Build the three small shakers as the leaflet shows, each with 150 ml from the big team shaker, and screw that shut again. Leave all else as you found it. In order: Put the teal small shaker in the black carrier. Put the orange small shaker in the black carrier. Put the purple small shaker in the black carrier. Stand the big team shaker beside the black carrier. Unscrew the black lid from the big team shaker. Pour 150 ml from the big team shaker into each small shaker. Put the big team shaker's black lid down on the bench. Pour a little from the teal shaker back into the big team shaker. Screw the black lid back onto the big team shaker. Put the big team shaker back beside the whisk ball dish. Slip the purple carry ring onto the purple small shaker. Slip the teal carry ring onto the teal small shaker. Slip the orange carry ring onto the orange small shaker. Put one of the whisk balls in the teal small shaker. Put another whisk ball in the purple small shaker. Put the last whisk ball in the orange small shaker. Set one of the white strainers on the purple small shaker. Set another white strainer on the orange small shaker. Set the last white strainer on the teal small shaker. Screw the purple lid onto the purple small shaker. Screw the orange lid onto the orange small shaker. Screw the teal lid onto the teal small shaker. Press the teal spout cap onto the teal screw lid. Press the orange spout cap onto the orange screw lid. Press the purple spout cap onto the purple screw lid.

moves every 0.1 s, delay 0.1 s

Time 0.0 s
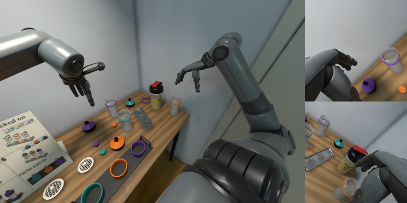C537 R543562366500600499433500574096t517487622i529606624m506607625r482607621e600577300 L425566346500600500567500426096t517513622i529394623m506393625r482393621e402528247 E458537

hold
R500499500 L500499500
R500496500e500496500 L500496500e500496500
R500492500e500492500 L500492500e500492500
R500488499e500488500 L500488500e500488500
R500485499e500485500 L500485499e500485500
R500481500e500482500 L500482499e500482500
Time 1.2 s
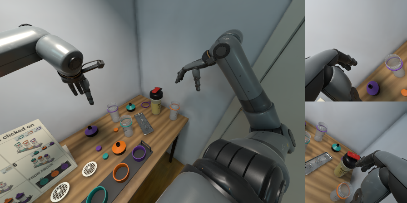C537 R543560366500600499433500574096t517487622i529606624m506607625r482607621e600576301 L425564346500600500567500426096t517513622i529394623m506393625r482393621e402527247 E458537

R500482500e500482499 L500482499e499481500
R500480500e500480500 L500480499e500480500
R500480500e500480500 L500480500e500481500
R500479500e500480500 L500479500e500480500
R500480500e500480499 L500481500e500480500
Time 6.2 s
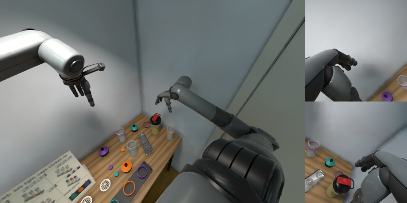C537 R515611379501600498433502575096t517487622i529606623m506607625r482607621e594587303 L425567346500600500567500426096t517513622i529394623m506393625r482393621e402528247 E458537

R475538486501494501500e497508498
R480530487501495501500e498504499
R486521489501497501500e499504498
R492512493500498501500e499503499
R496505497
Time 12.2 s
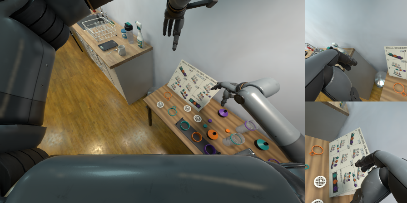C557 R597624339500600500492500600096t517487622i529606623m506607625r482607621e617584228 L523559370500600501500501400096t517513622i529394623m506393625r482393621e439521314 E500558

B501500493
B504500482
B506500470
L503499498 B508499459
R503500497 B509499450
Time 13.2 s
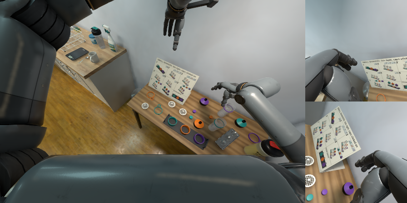C558 R597624338500600500492500600096t517487622i529606623m506607625r482607621e617584226 L524559370500600500500500400096t517513622i529394623m506393625r482393621e440521313 E500558

B515499421
R502500499 B514499420
B514498421
B514498425
B514499430
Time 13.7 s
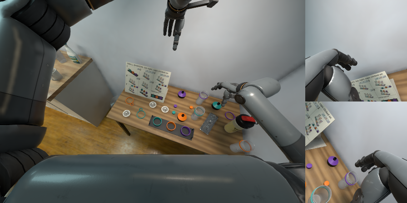C558 R598624338499600500492500600096t517487622i529606623m506607625r482607621e617584225 L524559370500600500500500400096t517513622i529394623m506393625r482393621e440521312 E500558

B513499436
B511499442
B509499449
B508499458
R499499499 L499499498 B506499467
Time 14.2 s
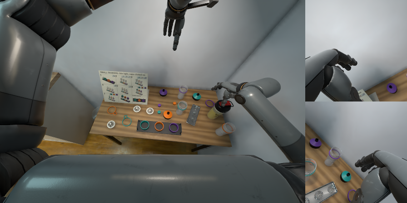C558 R598624338499600500492500600096t517487622i529606623m506607625r482607621e617584225 L524559370500600500500500400096t517513622i529394623m506393625r482393621e440521312 E500558

B504499478
L497500500 B502499489
R497499501 L496500500
hold
hold
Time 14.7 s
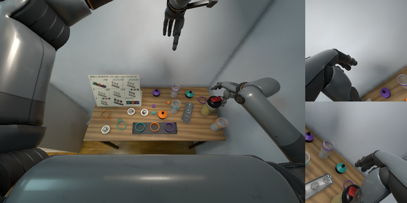C558 R597624338499600500491500600096t517487622i529606623m506607625r482607621e617584226 L523559370500600500500500400096t517513622i529394623m506393625r482393621e439521312 E500558

R500500499
hold
hold
hold
hold
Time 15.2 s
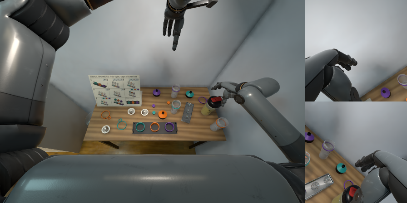C558 R597624338500600500491500600096t517487622i529606623m506607625r482607621e617584226 L523559370500600500500500400096t517513622i529394623m506393625r482393621e439521312 E500558

B500500500
L501501499500500499500
L505503497499500496500
L510505495497499492500
L515507493495499487500e496508502
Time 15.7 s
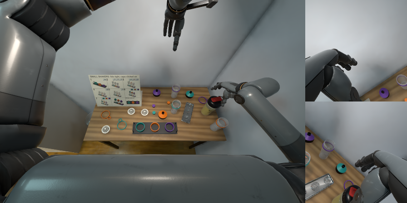C558 R597624338500600500492500600096t517487622i529606623m506607625r482607621e617584226 L524560370503600500500500400096t517513622i529394623m506393625r482393621e439522313 E500558

L520509489493498483500e494510502
L523509486491497479500e493514503
L528507483488496474500e491518503
L530503480485494470500e490521503
L531498478481491466500e487524502
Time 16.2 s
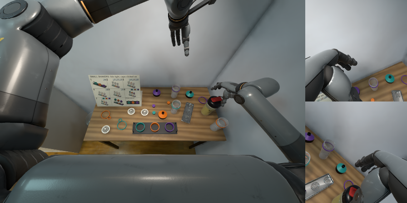C558 R597624338500600500492500600096t517487622i529606623m506607625r482607621e617584226 L537564363537592486502484401096t517513622i529394623m506393625r482393621e436528314 E500558

L530491478477489463500e486526501
L527482478472487460500e485531500
L521474482467485458500e483533498
L513467488462483456500e483535496
L503462496457482455500e483536494
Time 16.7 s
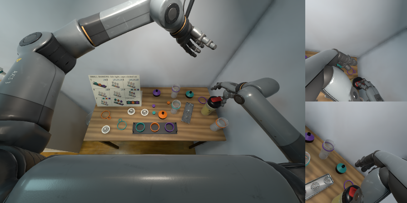C558 R597625338500600500492500600096t517487622i529606623m506607625r482607621e617584226 L555555350589533470495440420096t517513622i529394623m506393625r482393621e428543314 E500558

L490459506452482454500e481536491
L477460517448482453500e481538488
L463466529444481451500
L449477538441481450500
L437492543440482449500
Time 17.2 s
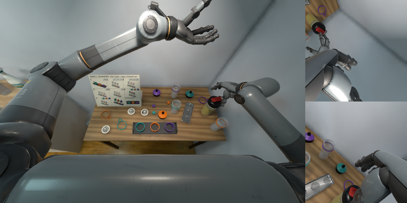C558 R597624338500600500491500600096t517487622i529606623m506607625r482607621e617584226 L547531358580442519444418485096t517513622i529394623m506393625r482393621e418562309 E500558

L428509545440483448500
L422527543440482446500e483540471
L419545538441481445500e483536469
L419561528444479445500e484533466
L421573515446476445500e485530464
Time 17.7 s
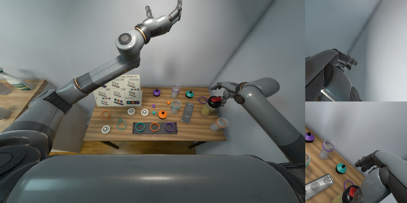C558 R597624338499600500491500600096t517487622i529606623m506607625r482607621e617584226 L505540384505474596401508507096t517513622i529394623m506393625r482393621e408581295 E500558

L423582501449473447500e485526463
L423586490453470453500e484524459
L419579484460473466500e482518456
L418567480469480480500e479511453
L421555476475485488500e479505454
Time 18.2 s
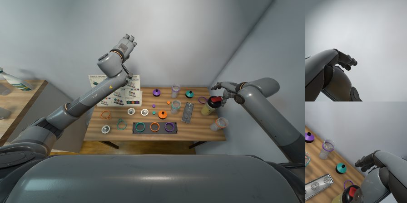C558 R597624338499600500492500600096t517487622i529606623m506607625r482607621e617584226 L461586384482569570452556432096t517513622i529394623m506393625r482393621e398594273 E500558

L428547471478488491500e481501456
L437540467480490492500e483497458
L445534465482491492500e485494460
L453528464484492493500e487491463
L460523464486494494500e488489467
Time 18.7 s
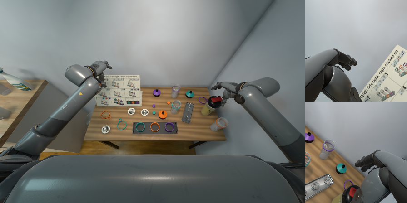C558 R597624338500600500492500600096t517487622i529606623m506607625r482607621e618584226 L425612367487594532478529407096t517513622i529394623m506393625r482393621e388594249 E500558

L467517465487495495500e490488471
L473513468489496496500
L478510472491497496500
L483508475492498496500
L487505479493498497500
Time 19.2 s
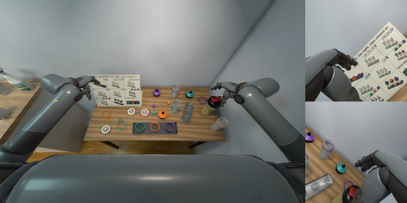C558 R597624338500600500492500600096t517487622i529606623m506607625r482607621e618584226 L408622348495599510489510401096t517513622i529394623m506393625r482393621e383589233 E500558

L490503483494499498500
L493503487495499498500e495491492
L495502492
L497500496498500499500
hold
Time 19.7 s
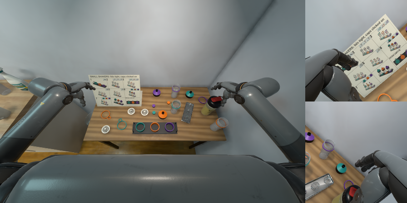C558 R597624338500600500492500600096t517487622i529606623m506607625r482607621e617584226 L403624339499600501491501400096t517513622i529394623m506393625r482393621e381584227 E500558

hold
hold
hold
Rr501490501
Rr504458495
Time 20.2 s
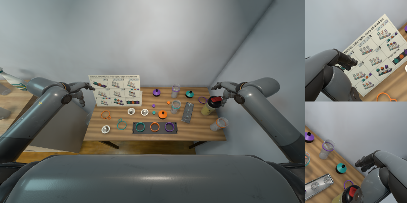C558 R597624338500600500492500600096t517487622i529606623m506607625r482607621e617584226 L402624339500600500491500400096t517513622i529394623m506393625r482393621e381584227 E500558

Rr505437468
Rr504449449
Rr501477455
Rr500496477
Rr500500492
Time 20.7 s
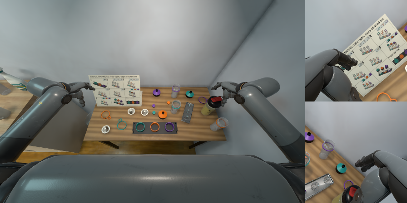C558 R597624338500600500492500600096t517487622i529606623m506607625r487540575e617584226 L402624339500600500491500400096t517513622i529394623m506393625r482393621e381584227 E500558

hold
R493504503500499500500t500501500
R482510507500498500500t500512503i500494502m500494501r500501498
R472517511500497500500t500503501i500498501m500497500r500500499
R465523514500497500500t500510503i500496501m500496500
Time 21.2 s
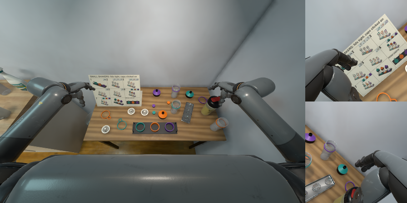C558 R592627340500600500490500599095t517492623i529603624m506604625r487540566e616587230 L402624339500600500491500400096t517513622i529394623m506393625r482393621e381584227 E500558

R463527515500496500500t500520503i499491502m500491500r500500498
R463529514500496500500t500497499i500501500m500499500r500500501
R464530513501496500500m500502500r500500501
R464530513501496500500
R465531513501496500500
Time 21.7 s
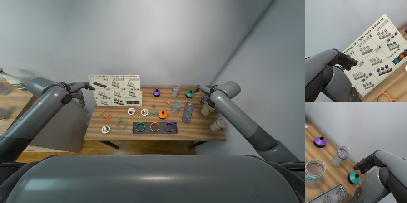C558 R574641347500600499483501599087t517496624i528599626m506601625r487540566e611596239 L402624339500600500491500400096t517513622i529394623m506393625r482393621e381584227 E500558

R466532513500497500500
R466532513500497500500
R467533513501497500500
R473530510501497500500
R482524506
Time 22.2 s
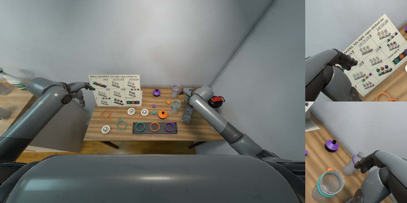C558 R555659355500600499477501597094t517491623i529601625m506602625r487540567e599606249 L402624339500600500491500400096t517513622i529394623m506393625r482393621e381584227 E500558

R491515503501499501500
R497506500
R500501500500500500500
R500500500
R500500500
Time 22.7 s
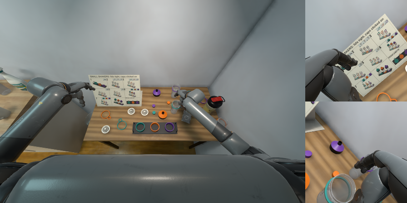C558 R550666357500600500475500597094t517491623i529601625m506602625r487540567e594609252 L402624339500600500491500400096t517513622i529394623m506393625r482393621e381584227 E500558

R498505501
R495514504
R495521505
R497524503
R499522500
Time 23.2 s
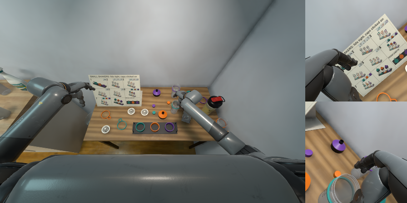C558 R548671358500600500475500597094t517491623i529601625m506602625r487540567e591610254 L402624339500600500491500400096t517513622i529394623m506393625r482393621e381584227 E500558

R500517499
R500510499
hold
hold
Rt500501501
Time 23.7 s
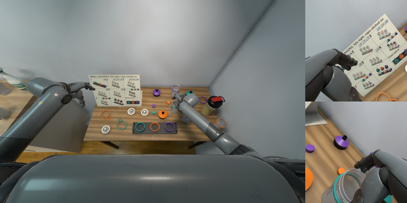C558 R548679358500600500475500597094t517491623i529601625m506602625r487540567e588611254 L402624339500600500491500400096t517513622i529394623m506393625r482393621e381584227 E500558

Rt500509501i500495500m500495500
R501500500t500514501i499490500m500489500
Rt500510500m500489500
Rt500500501i500500499m500489500
Rt500490498i501510499m500488500
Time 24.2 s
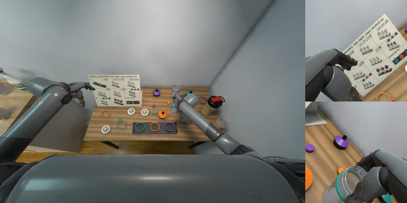C558 R548679358500600500475500597075t517501625i528592626m506593625r487540567e589611254 L402624339500600500491500400096t517513622i529394623m506393625r482393621e381584227 E500558

Rt500495499i500500499m500498500
Rt500506501i499492500m500499499r500500498
Rt500504499i500497499m500496499r500500501
Rt500507499i500497499m500495500r500500501
Rt500506498i499493499m500496500r500500501
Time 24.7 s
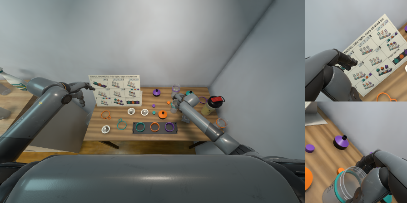C558 R548679358500600500475500597071t517501625i528591625m506584624r487540566e589611254 L402624339500600500491500400096t517513622i529394623m506393625r482393621e381584227 E500558

Rt500509499i499488500
Rt500501500i500499500
Rt500504501i500500501m500495500r500500498
Rt501511501i500497501m500493499r500500497
Rt501515500i500494500m500492498r500500497
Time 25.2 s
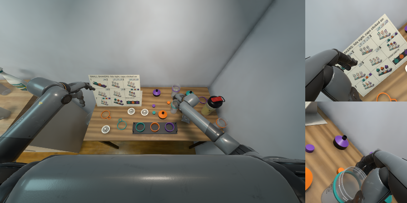C558 R548679358500600500475500597062t517505624i527587625m506581625r487540566e589611254 L402624339500600500491500400096t517513622i529394623m506393625r482393621e381584227 E500558

Rt501515499i500493499m500490498r500500497
Rm500489498r500500497
Rt501515499r500500497
Rr500500497
Rr500500497
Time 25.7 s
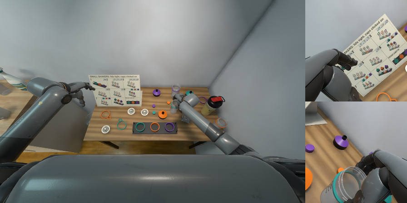C558 R548679358500600500475500597059t517507624i527584625m506581625r487540561e589611254 L402624339500600500491500400096t517513622i529394623m506393625r482393621e381584227 E500558

hold
R497492498500499500500r500501498
R492479496500497500500
R484470492500495500500
R474466486500492500500r500501499
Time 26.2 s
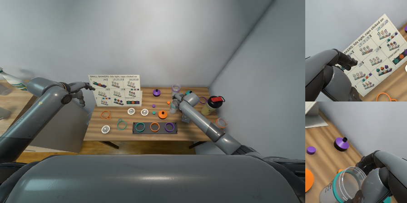C558 R547675357500600500473500596059t517507624i527584625m506580625r487541558e590611253 L402624339500600500491500400096t517513622i529394623m506393625r482393621e381584227 E500558

R466468481500489500500
R461474478499488500500
R458484477499487500500
R456492476500486501500
R455498476500486501500
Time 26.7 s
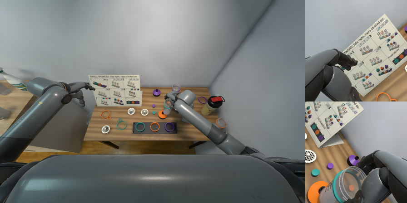C558 R528660347501600500455500589059t517507624i527584625m506580625r487542557e592610252 L402624339500600500491500400096t517513622i529394623m506393625r482393621e381584227 E500558

R454500475500486500500
R455501475500486500500
R455502474499486500500
R456502475499486500500
R455502475500486501500
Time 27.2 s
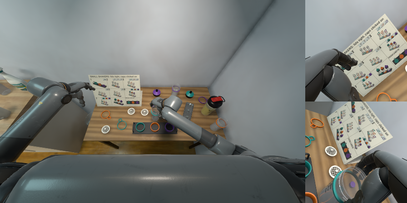C558 R501660331501600500431500572059t517507624i527584625m506580625r487542557e584613255 L402624339500600500491500400096t517513622i529394623m506393625r482393621e381584227 E500558

R455502475500486501500
R455502475500486501500
R462504478500488500500
R472506484500491500500
R484506491
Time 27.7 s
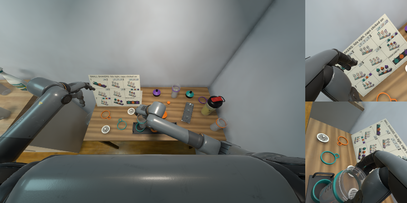C558 R479662319501600501415500553059t517507624i527584625m506580625r487542557e575616260 L402624339500600500491500400096t517513622i529394623m506393625r482393621e381584227 E500558

R494502497499498501500
R500501499
R501500500
hold
R499506500
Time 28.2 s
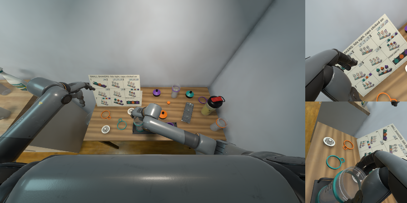C558 R476663317500600500414500550059t517507624i527584625m506580625r487542557e574616260 L402624339500600500491500400096t517513622i529394623m506393625r482393621e381584227 E500558

R496515501
R496522501
R498524501
R500521500
R501516499
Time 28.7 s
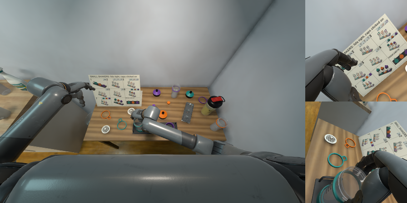C558 R474672317500600499414500550059t517507624i527584625m506581625r487542557e571616260 L402624339500600500491500400096t517513622i529394623m506393625r482393621e381584227 E500558

R501510499
hold
hold
Rt500514499m500489497r500501499
Rt500507500i500497500m500495499
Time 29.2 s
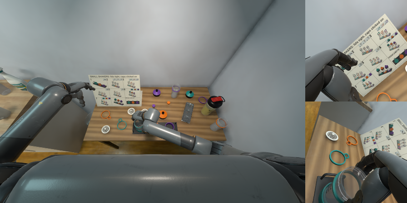C558 R475677317500600500414500550059t517507624i527584625m506581625r487542557e571617259 L402624339500600500491500400096t517513622i529394623m506393625r482393621e381584227 E500558

Rt500499500i500501500m500501500r500499500
Rr500499501
Rt500498500i500502500m500502500
Rt500498500i500502500m500503500
Rt500497500i500503500m500504500
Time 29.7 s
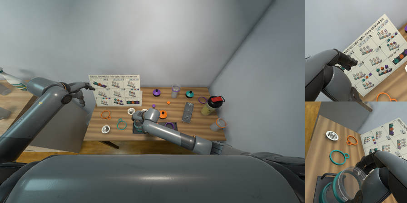C558 R475677317500600500414500550062t517505624i527586625m506582625r487542557e571617259 L402624339500600500491500400096t517513622i529394623m506393625r482393621e381584227 E500558

Rt500492500i501508500m500512500r500499504
Rt500491500i501510500m500514500r500499505
Rt500494500r500498506
Rr500499505
Rr500500504
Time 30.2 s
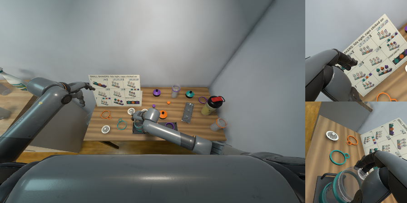C558 R475677317500600500414500550084t516496624i528597625m506597625r487540562e571617259 L402624339500600500491500400096t517513622i529394623m506393625r482393621e381584227 E500558

hold
Rr500500502
Rr500500501
R500497500
R500492500
